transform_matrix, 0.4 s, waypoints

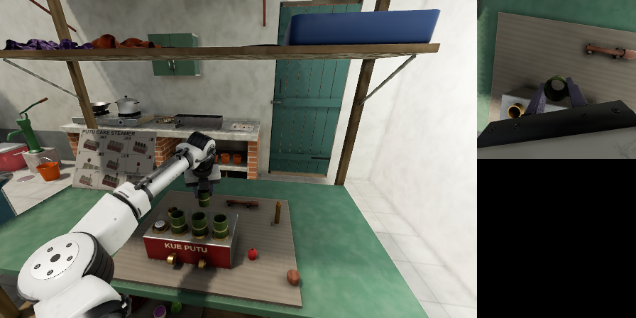R 774 355 137, 28 20 -94, 57 -82 0, 39. Base. Head 20 24. Camera 257 32 540, 86 31 -41, 34 -94 0
matrix: 0.771 0.571 0.281 0.774 0.536 -0.821 0.197 0.355 0.343 -0.001 -0.939 0.137; gripper: 0.039
base: 0.000 0.000 0.000
head: 0.351 0.421

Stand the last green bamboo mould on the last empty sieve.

matrix: 0.607 0.765 0.215 0.692 0.719 -0.644 0.262 0.384 0.339 -0.004 -0.941 0.188; gripper: 0.035
